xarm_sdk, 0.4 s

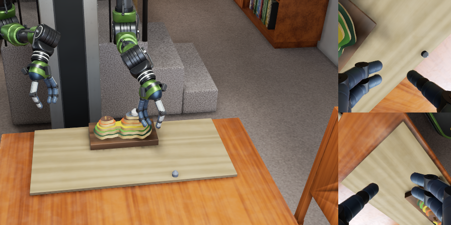R 419 -98 167, 28 10 -95, -79 59 -17, 47, tips 0 -32 145, 12 32 147, -12 32 147. L 572 267 147, 32 3 -95, 75 60 28, 36, tips 0 27 146, 12 -26 146, -12 -26 147. Camera 1977 28 1096, -83 17 -54, 18 98 4
right.set_servo_cartesian([419.3, -98.3, 167.0, -169.9, 14.2, -124.4])
right.set_gripper_position(318)
right.move_thumb(0.0, -32.5, 145.2)
right.move_index(11.5, 31.7, 147.0)
right.move_middle(-11.5, 32.0, 146.5)
left.set_servo_cartesian([571.5, 266.7, 147.0, 163.7, 9.9, 125.4])
left.set_gripper_position(244)
left.move_thumb(0.0, 27.1, 145.6)
left.move_index(11.5, -26.3, 146.4)
left.move_middle(-11.5, -26.0, 146.5)

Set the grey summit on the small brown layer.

right.set_servo_cartesian([419.4, -98.4, 166.8, -169.9, 14.2, -124.4])
right.set_gripper_position(317)
right.move_thumb(0.0, -32.6, 145.2)
right.move_index(11.5, 31.9, 146.9)
right.move_middle(-11.5, 32.1, 146.4)
left.set_servo_cartesian([674.7, 315.7, 96.2, 159.5, 8.4, 119.3])
left.set_gripper_position(242)
left.move_thumb(0.0, 27.6, 145.6)
left.move_index(11.5, -26.3, 146.3)
left.move_middle(-11.5, -26.5, 146.5)
